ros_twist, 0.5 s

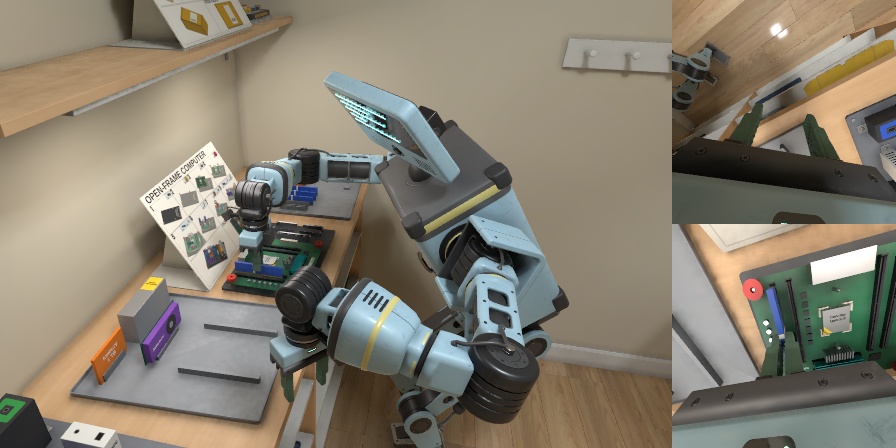R 552 -41 71, 0 -1 -100, -33 -94 0, 5. L 459 411 112, 1 0 -100, 89 46 1, 58. Base. Camera 492 1002 786, -12 -86 -50, -99 13 2

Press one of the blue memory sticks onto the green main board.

right_twist: {linear: {x: 0.002, y: 0.002, z: -0.011}, angular: {x: 0.02, y: 0.01, z: 0.00}}
right_gripper: {position: 0.000}
left_twist: {linear: {x: 0.000, y: 0.000, z: 0.000}, angular: {x: 0.00, y: 0.00, z: 0.00}}
left_gripper: {position: 0.058}
cmd_vel: {linear: {x: 0.000, y: 0.000}, angular: {z: 0.000}}
